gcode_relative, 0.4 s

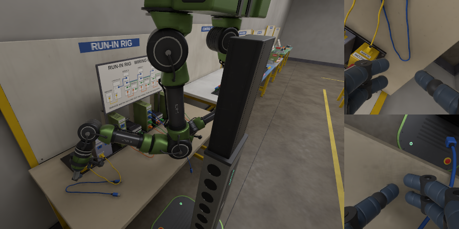R 175 -189 33, 0 0 -100, -50 87 0, 5, tips 0 -12 146, 12 11 146, -12 11 146. L 344 449 243, 41 -8 -91, -41 87 -27, 30, tips 0 24 145, 12 -23 146, -12 -23 147. Base. Camera -254 650 843, 50 -71 -50, -80 -59 5

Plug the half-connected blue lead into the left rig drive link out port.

T1 G91 G1 X11.9 Y48.5 Z-6.5 A0.0 B0.0 C0.0 S5.6
T2 G91 G1 X0.0 Y0.0 Z0.0 A0.0 B0.0 C0.0 S29.4
